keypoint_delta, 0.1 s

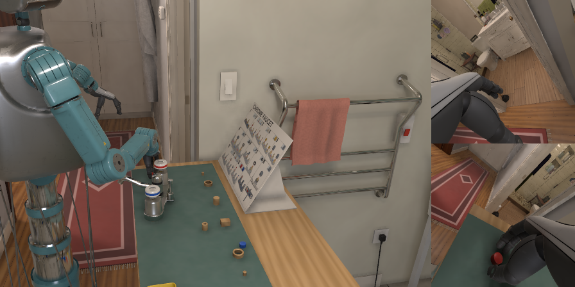R -237 753 1466, 0 100 1, 12 -1 99, 33, tips 15 23 125, 24 71 125, 6 70 125. L -467 617 1753, 0 100 0, -71 0 -71, 96, tips 15 12 123, 21 -106 124, 4 -106 125. Base. Camera 780, 1 39 92, 100 -2 0

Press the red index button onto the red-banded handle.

R500500500501500505500500496t500503500i500498500m500498500 L500500500 B500500500
